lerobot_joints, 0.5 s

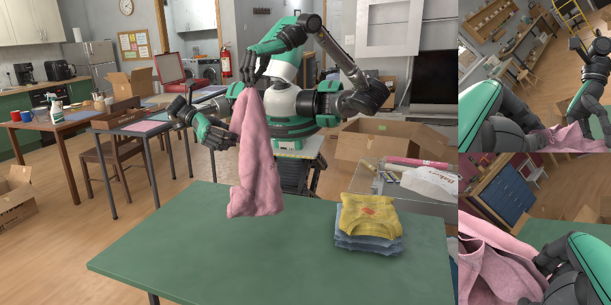R joints 95 37 -63 83 120 -57 44, 579 15 334, -43 82 -37, 90 40 -17, 25, tips 15 25 124, 21 65 125, 4 65 125, -13 66 121, -28 71 109. L joints 118 36 -54 77 101 -77 -6, 576 80 490, 21 -30 -93, -53 76 -37, 0, tips 13 -40 125, 19 -53 126, 4 -52 126, -13 -47 122, -28 -49 109. Torso joints 168. Base. Camera 1428 480 628, -82 -47 -34, -47 88 -9
{"right_j1.pos": 95.1, "right_j2.pos": 37.2, "right_j3.pos": -62.7, "right_j4.pos": 82.7, "right_j5.pos": 119.7, "right_j6.pos": -56.7, "right_j7.pos": 44.5, "right_grip.pos": 26, "right_thumb_x.pos": 15.3, "right_thumb_y.pos": 25.1, "right_thumb_z.pos": 124.3, "right_index_x.pos": 20.8, "right_index_y.pos": 65.4, "right_index_z.pos": 125.4, "right_middle_x.pos": 4.2, "right_middle_y.pos": 65.5, "right_middle_z.pos": 125.3, "right_ring_x.pos": -12.5, "right_ring_y.pos": 66.3, "right_ring_z.pos": 121.5, "right_little_x.pos": -27.7, "right_little_y.pos": 70.6, "right_little_z.pos": 109.5, "left_j1.pos": 117.5, "left_j2.pos": 35.7, "left_j3.pos": -54.1, "left_j4.pos": 76.7, "left_j5.pos": 101.0, "left_j6.pos": -77.5, "left_j7.pos": -5.9, "left_grip.pos": 0, "left_thumb_x.pos": 12.9, "left_thumb_y.pos": -39.7, "left_thumb_z.pos": 125.2, "left_index_x.pos": 18.6, "left_index_y.pos": -52.5, "left_index_z.pos": 126.1, "left_middle_x.pos": 4.1, "left_middle_y.pos": -51.7, "left_middle_z.pos": 125.8, "left_ring_x.pos": -12.8, "left_ring_y.pos": -47.0, "left_ring_z.pos": 122.0, "left_little_x.pos": -28.0, "left_little_y.pos": -48.5, "left_little_z.pos": 109.1, "t1.pos": 168.0, "forward.pos": 0.0, "left.pos": 0.0, "turn_left.pos": 0.0}

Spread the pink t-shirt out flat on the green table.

{"right_j1.pos": 95.1, "right_j2.pos": 37.2, "right_j3.pos": -62.7, "right_j4.pos": 82.7, "right_j5.pos": 119.7, "right_j6.pos": -56.7, "right_j7.pos": 44.5, "right_grip.pos": 10, "right_thumb_x.pos": 15.4, "right_thumb_y.pos": 32.5, "right_thumb_z.pos": 124.3, "right_index_x.pos": 20.8, "right_index_y.pos": 54.9, "right_index_z.pos": 125.5, "right_middle_x.pos": 4.3, "right_middle_y.pos": 55.9, "right_middle_z.pos": 125.4, "right_ring_x.pos": -12.5, "right_ring_y.pos": 56.7, "right_ring_z.pos": 121.5, "right_little_x.pos": -27.9, "right_little_y.pos": 59.7, "right_little_z.pos": 109.5, "left_j1.pos": 117.6, "left_j2.pos": 35.6, "left_j3.pos": -54.1, "left_j4.pos": 76.7, "left_j5.pos": 101.0, "left_j6.pos": -77.5, "left_j7.pos": -5.9, "left_grip.pos": 0, "left_thumb_x.pos": 17.1, "left_thumb_y.pos": -64.1, "left_thumb_z.pos": 115.0, "left_index_x.pos": 20.2, "left_index_y.pos": -37.9, "left_index_z.pos": 120.1, "left_middle_x.pos": 4.6, "left_middle_y.pos": -45.1, "left_middle_z.pos": 122.5, "left_ring_x.pos": -12.7, "left_ring_y.pos": -47.6, "left_ring_z.pos": 121.8, "left_little_x.pos": -27.9, "left_little_y.pos": -48.5, "left_little_z.pos": 109.1, "t1.pos": 168.0, "forward.pos": 0.0, "left.pos": -0.1, "turn_left.pos": 0.0}
